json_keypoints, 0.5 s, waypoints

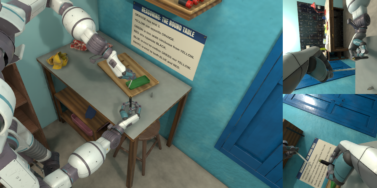R 570 192 106, 14 96 25, 99 -15 2, 0, tips 23 43 134, 27 68 136, 8 56 79. L 578 219 289, 79 11 -60, -14 99 0, 0, tips 20 -48 153, 25 -67 155, 8 -56 79. Base. Camera 368 -681 1110, 20 67 -72, 98 -20 8
{"right": {"points": [554.0, 77.2, 76.6, 560.3, 193.9, 106.0, 580.1, 191.0, 106.4], "thumb": [23.5, 42.5, 133.8], "index": [27.4, 68.2, 135.9], "middle": [8.4, 55.9, 78.8]}, "left": {"points": [483.0, 205.3, 360.1, 577.0, 228.4, 288.5, 579.7, 208.6, 288.5], "thumb": [20.5, -47.9, 153.2], "index": [24.8, -66.7, 155.1], "middle": [8.5, -55.7, 79.0]}, "base": [0.0, 0.0, 0.000]}

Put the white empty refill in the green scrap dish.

{"right": {"points": [554.0, 77.4, 75.8, 560.2, 194.1, 105.1, 580.1, 191.2, 105.5], "thumb": [24.3, 52.7, 129.5], "index": [29.2, 57.3, 128.3], "middle": [8.4, 56.0, 78.7]}, "left": {"points": [563.0, 276.3, 351.6, 618.0, 301.5, 247.4, 623.3, 282.2, 247.5], "thumb": [22.2, -57.8, 150.3], "index": [26.6, -56.4, 151.4], "middle": [8.5, -55.8, 79.1]}, "base": [-0.1, 0.1, 0.000]}
